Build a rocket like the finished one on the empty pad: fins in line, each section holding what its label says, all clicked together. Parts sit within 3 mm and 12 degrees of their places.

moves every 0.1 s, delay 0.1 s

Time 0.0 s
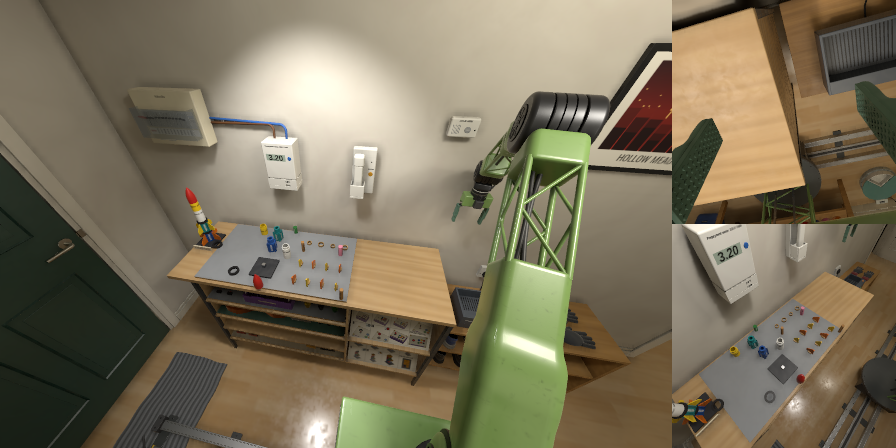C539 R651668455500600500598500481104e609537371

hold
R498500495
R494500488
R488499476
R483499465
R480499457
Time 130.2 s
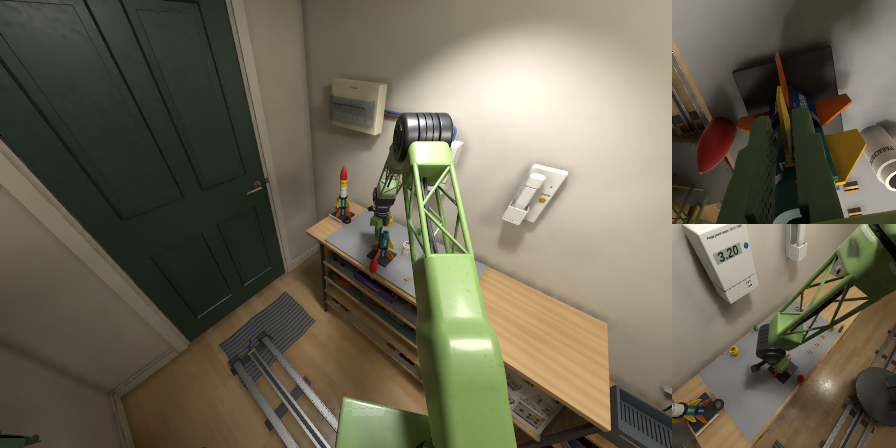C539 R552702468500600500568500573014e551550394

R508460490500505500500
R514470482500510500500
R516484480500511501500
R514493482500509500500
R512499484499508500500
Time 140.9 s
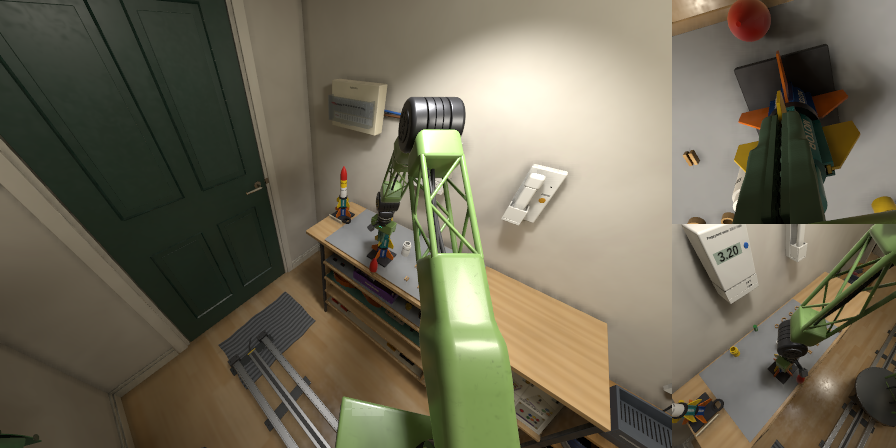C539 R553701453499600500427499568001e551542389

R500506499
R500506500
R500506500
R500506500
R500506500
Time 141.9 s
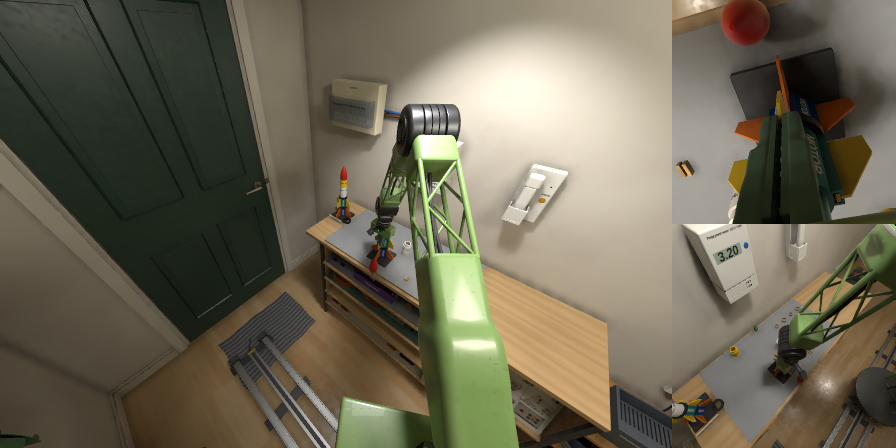C539 R553707453499600500427499568001e551546392

R500500500
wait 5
R500500500500500499510
R500500500500500499508
R500500500500500500500
hold
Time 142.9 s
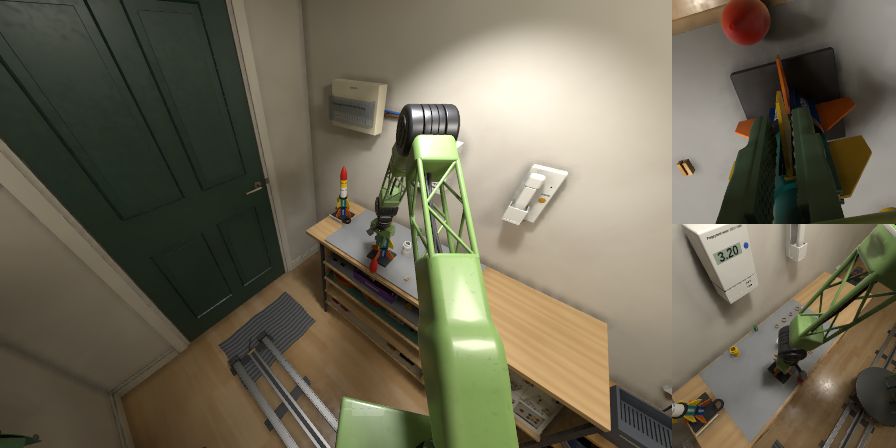C539 R553707453500600500427500568014e551546392

hold
hold
R500491500
R500480500
R502468497500501500500
R505463494500503500500
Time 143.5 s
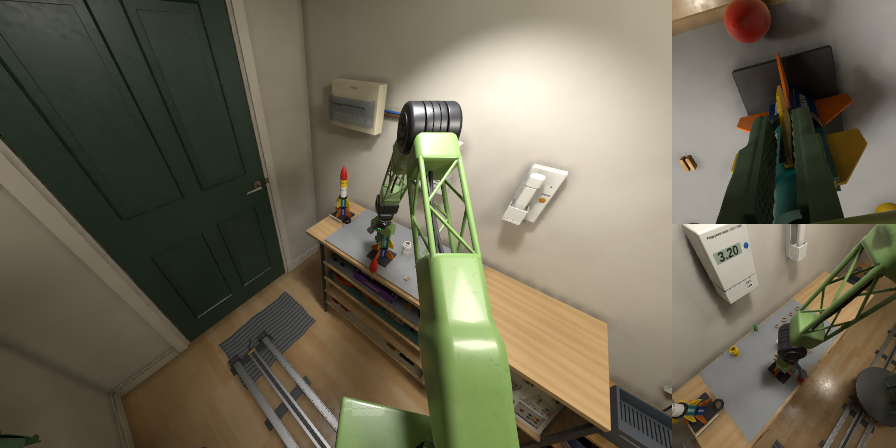C539 R553703453500600500427500568014e551543390

R511469487500507500500
R516480480500511500518
R516491482500510500500
R512497485499508500500
R512500485499508500500
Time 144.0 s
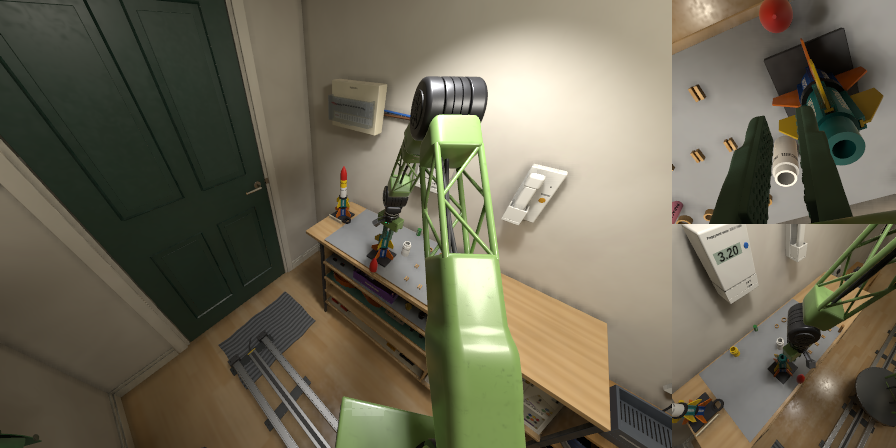C539 R559690446500600501437499577025e555531381

R516501482500510500500
R523503474500514500500
R528505466500518500500
R532507461500520500500
R534509459500521500500
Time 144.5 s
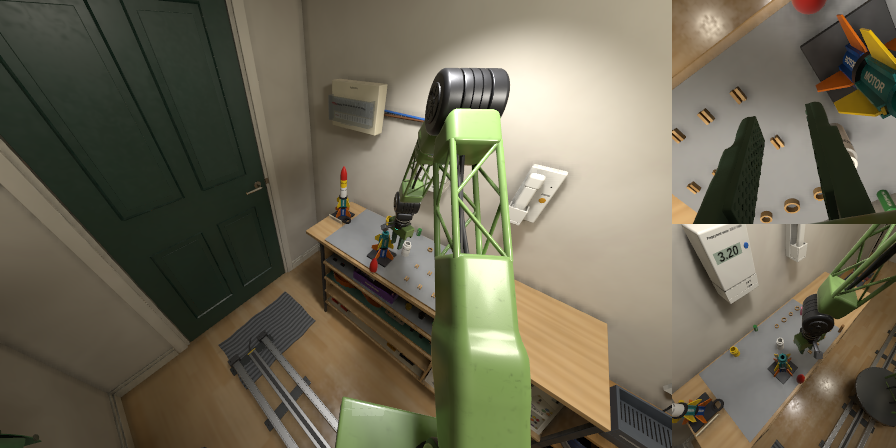C539 R569691433500600500456500590032e563527376

R534511459499522500500
R534511459499522500500
R534511459500521500500
R534511459500521500500
R534512459499522500500
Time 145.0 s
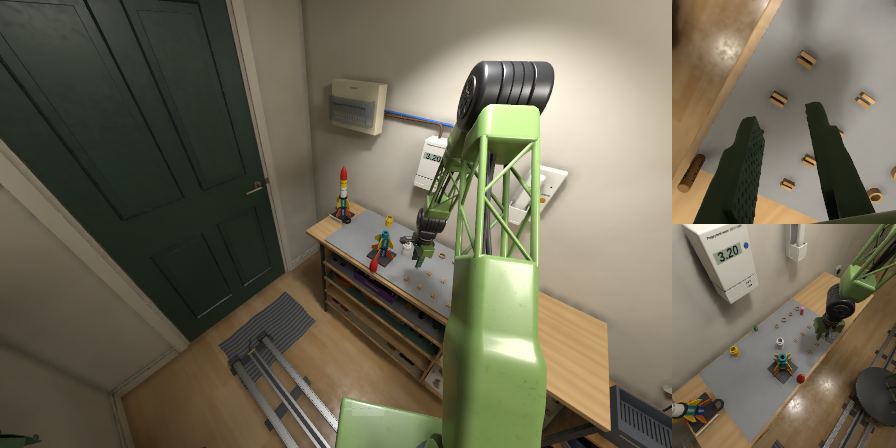C539 R587696411500600501495499600032e578524372

R534511459499522500500
R534511459500521500500
R534511459500521500500
R534512459499522500500
R534511460499522500500
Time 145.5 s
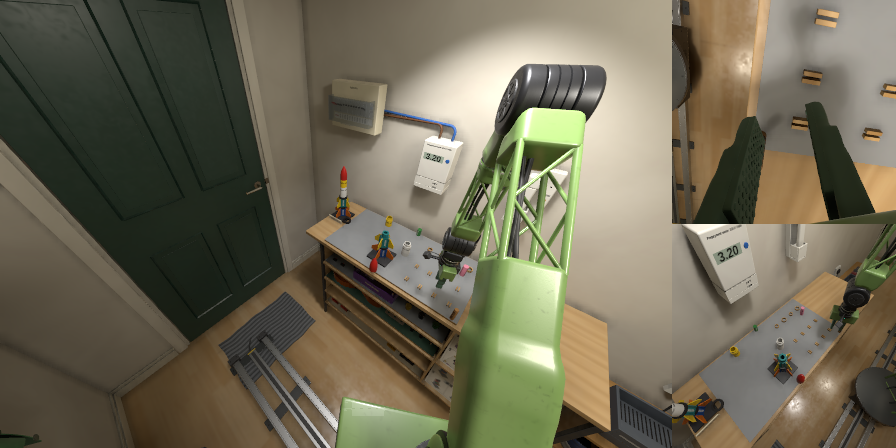C539 R605702389499600501535499594032e597526367

R532510462500520499500
R528509465500518499500
R520508474499513500500
R513506483499509500500
R506503491500505500500
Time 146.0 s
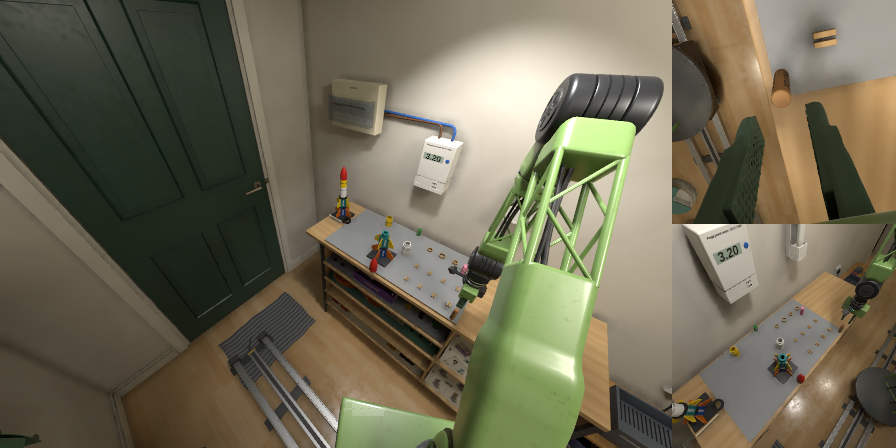C539 R620707370500600500565500576032e615529361

hold
hold
R500501500
hold
R500500500
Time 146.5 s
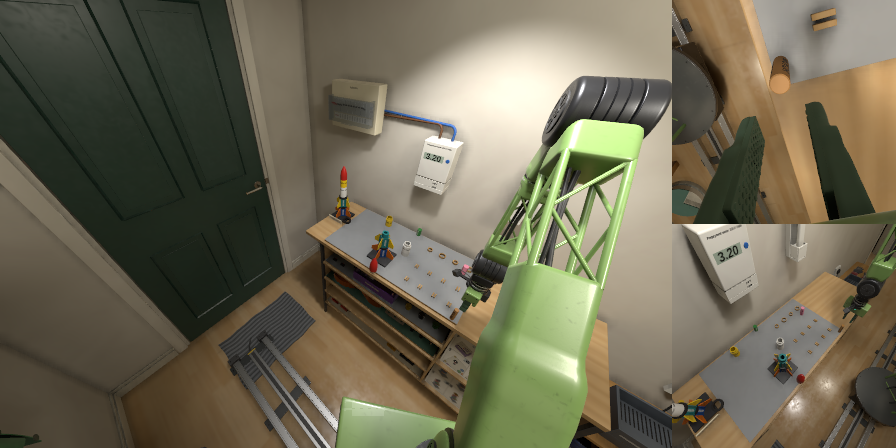C539 R622708367500600500568500573032e617530360

hold
hold
R498507502
R495515504
R494523506
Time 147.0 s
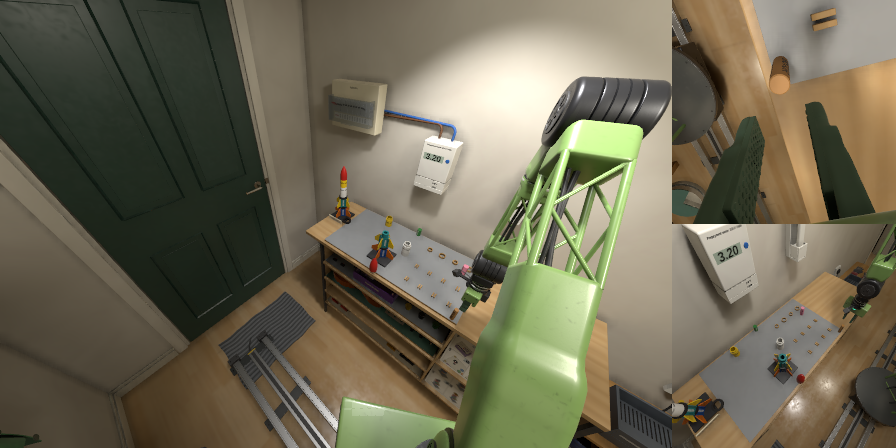C539 R622709368500600500568500573032e618531361

R494525505
R497522503
R499516501
R500508501
hold
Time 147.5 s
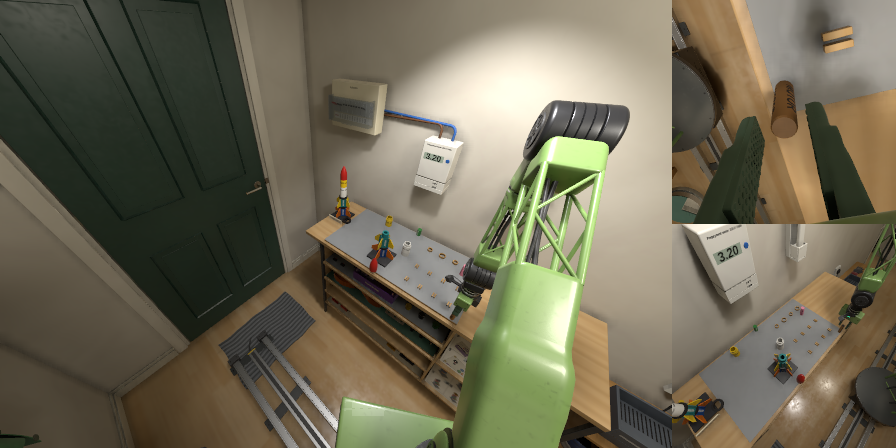C539 R620721370500600500568500573032e619542369

hold
R500500499
hold
hold
R500500500500500500468
hold
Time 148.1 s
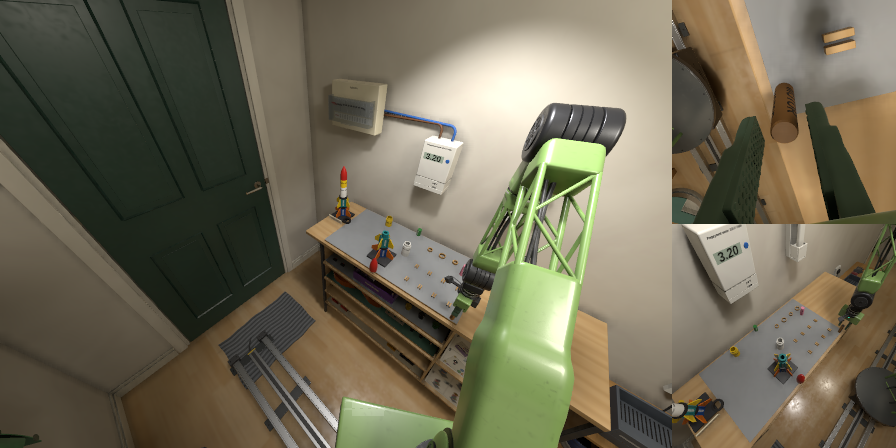C539 R620721370500600500568500573032e620542370

hold
hold
hold
hold
hold
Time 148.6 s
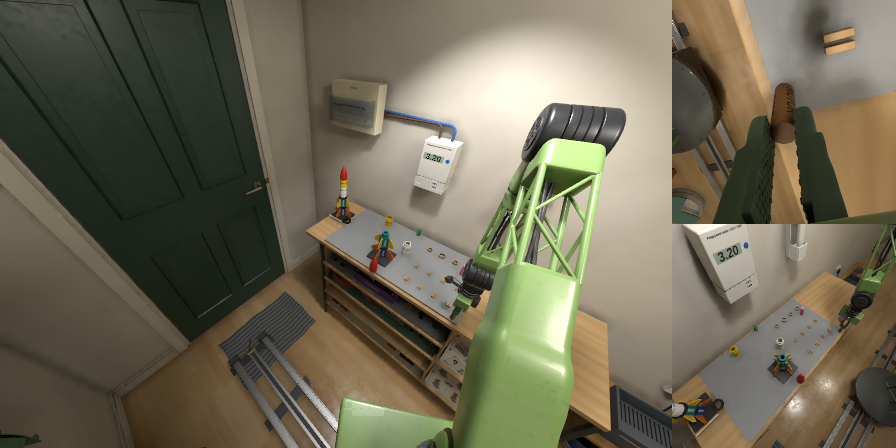C539 R620721370500600500568500573016e620542370

hold
R500493500
R500484500
R500472500
R500463501
R499458502
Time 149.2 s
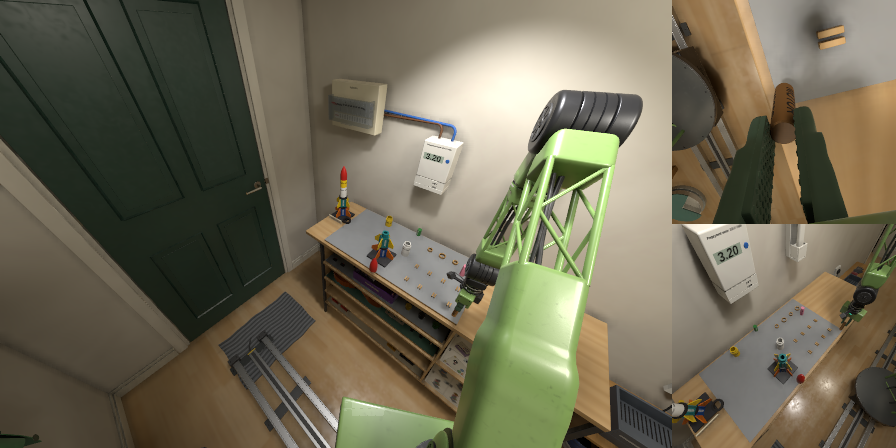C539 R620713370500600500568500573016e617536366

R495458506
R487462519
R477467533
R470474544
R468479549
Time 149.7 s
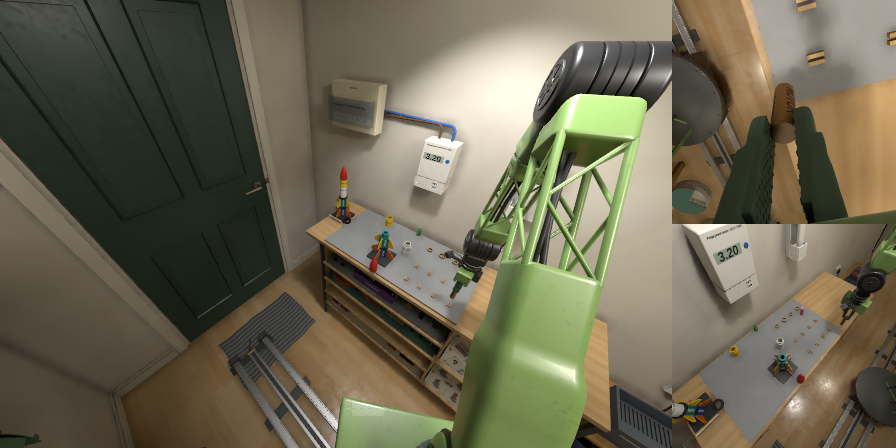C539 R613692380500600500568500573016e603518355

R467483550
R466484551
R466485551
R466485550
R466485550
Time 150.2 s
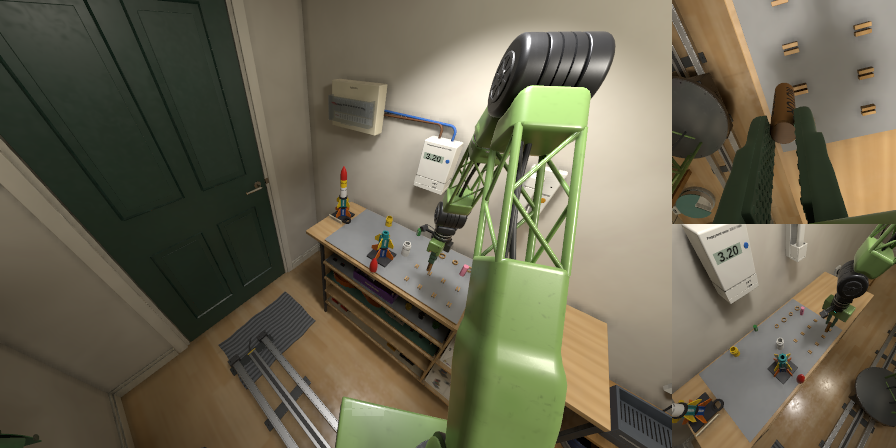C539 R597684405500600500568500573016e583515360

R466484551
R466485551
R466486550
R467488549
R468490547
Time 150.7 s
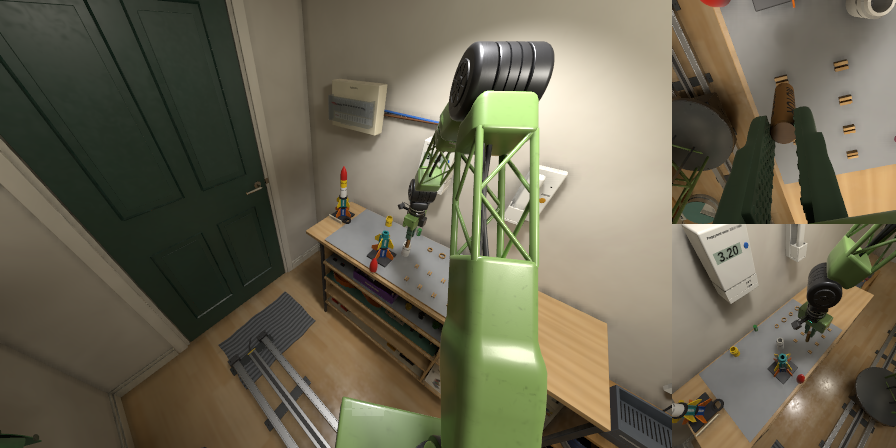C539 R577675435500600500568500573016e568518367

R474494539
R480497530
R487500520
R490500515
R489501517
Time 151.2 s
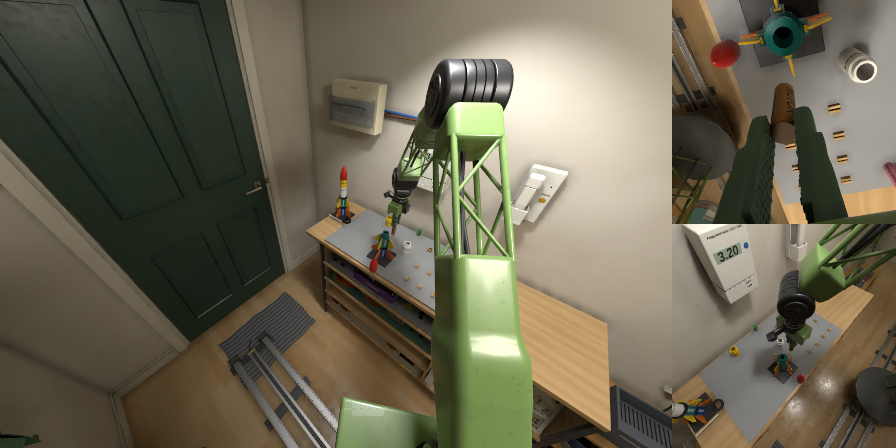C539 R566672452500600500568500573016e559524374

R486504521
R487508519
R491508513
R496505505
hold
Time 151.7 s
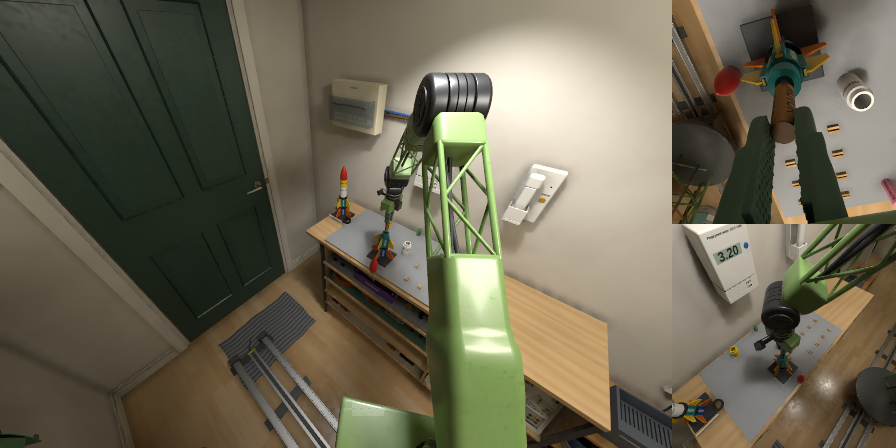C539 R560675461500600500568500573016e555530379

hold
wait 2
R501502500
R501505500
R500506500
R500506500
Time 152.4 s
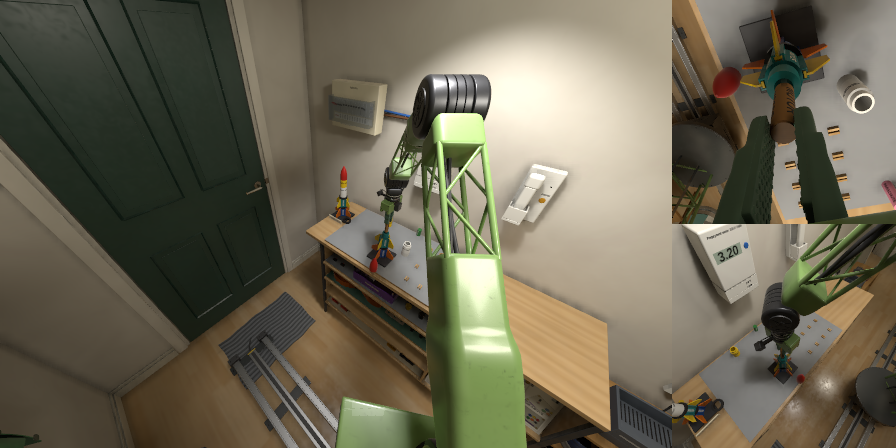C539 R560676461500600500568500573016e555530380

R500505500
R500506500
R500506500
R500505500
R500505500
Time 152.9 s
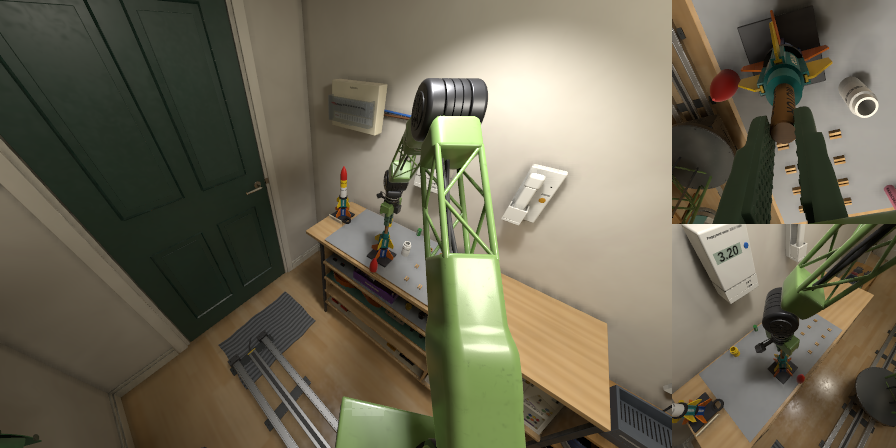C539 R560680461500600500568500573016e555532382

R500506500
R500506500
R500506500
R500506500
R500506500
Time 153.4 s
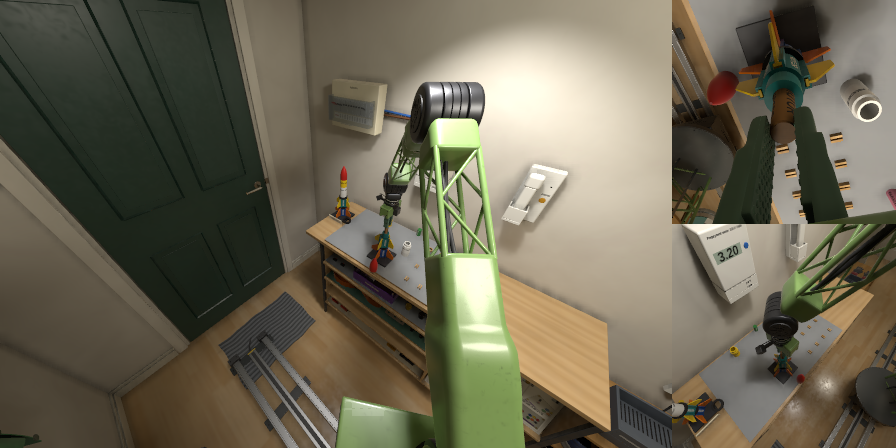C539 R560683461500600500568500573016e555534383

R500506500
R500505500
R500505500
R500505499
R500506499
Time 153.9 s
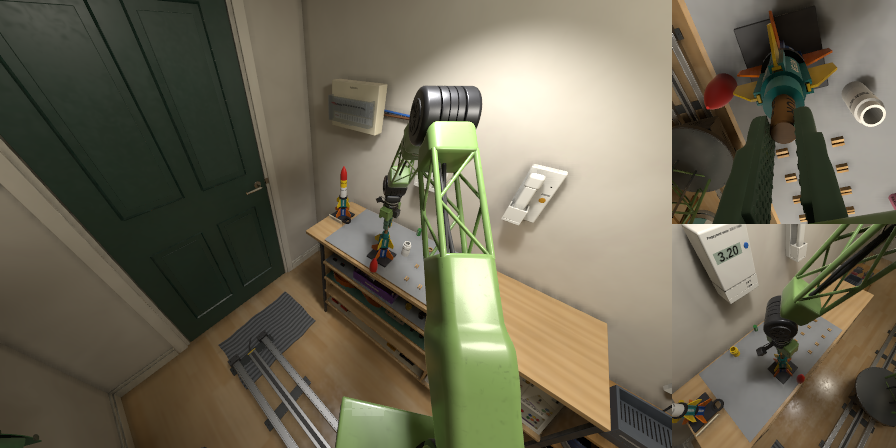C539 R560686461500600500568500573016e556536384

R500506500
R500506500
R500506500
R500506500
R500506500
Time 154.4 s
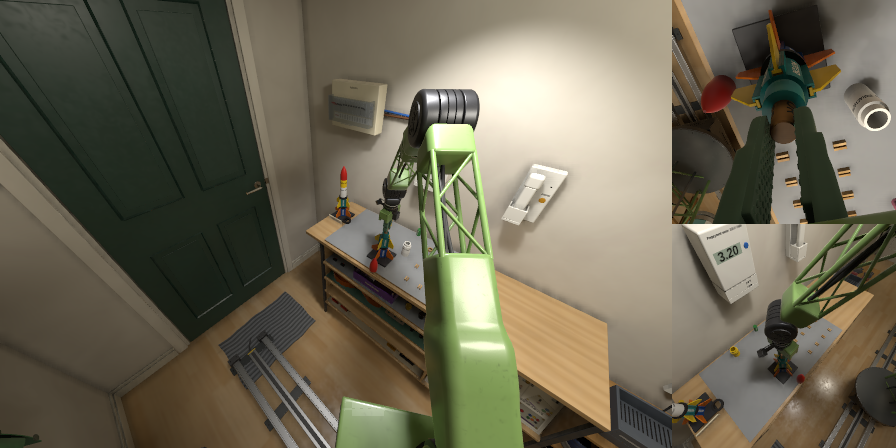C539 R560689461500600500568500573016e556538386

R500505500
R500505500
R500506500
R500505500
hold
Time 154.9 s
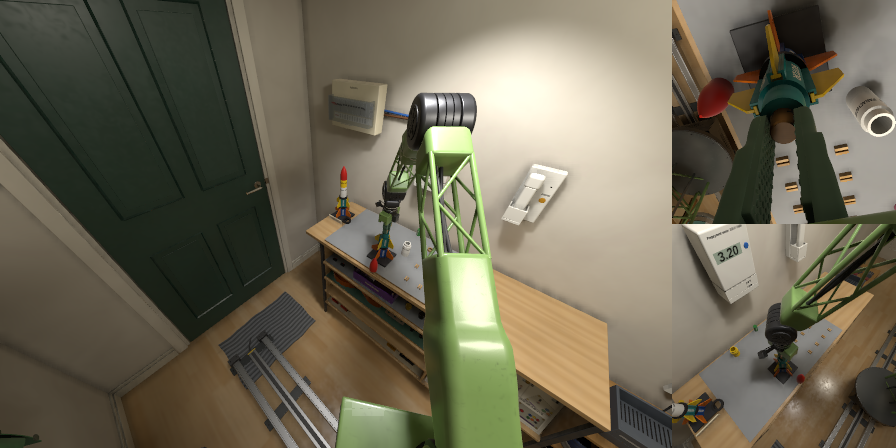C539 R560692461500600500568500573016e556540387

R500500500
hold
hold
R500500500500500500510
R500500500500500500507
hold
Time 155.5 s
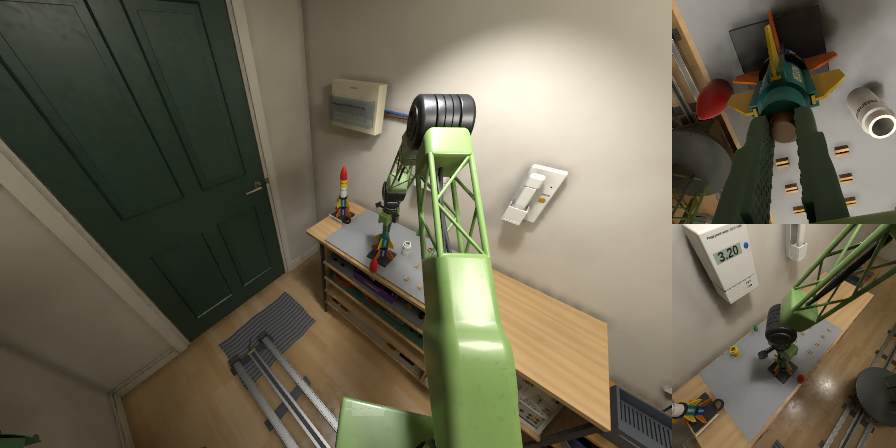C539 R560693461500600500568500573017e556540387

hold
hold
hold
R500492500
R499483501
R495479507502503500500
